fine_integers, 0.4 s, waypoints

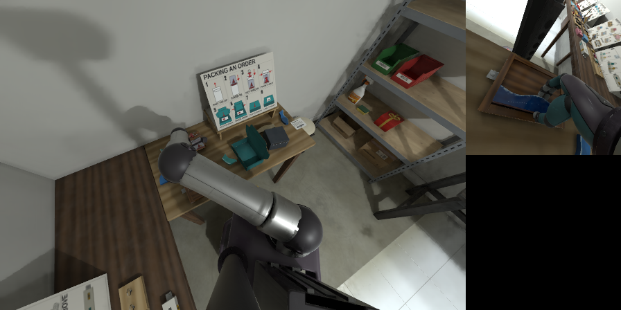R 282 408 845, 5 -2 -100, -90 -44 -4, 32, tips 15 17 124, 24 65 125, 6 65 125, -10 42 56, -22 42 51. Base. Camera 5 169 1632, 47 8 -88, 18 -98 0
28200,40827,84532,-26600,16507,-910,3218,1501,1741,12444,2422,6454,12534,613,6462,12511,-974,4201,5624,-2200,4169,5117,0,0,0

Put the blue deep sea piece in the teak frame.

28160,40535,83375,-26591,16504,-749,1846,1674,3731,12046,2271,5468,12250,546,5604,12205,-987,4132,5638,-2141,4096,5186,33,-64,0
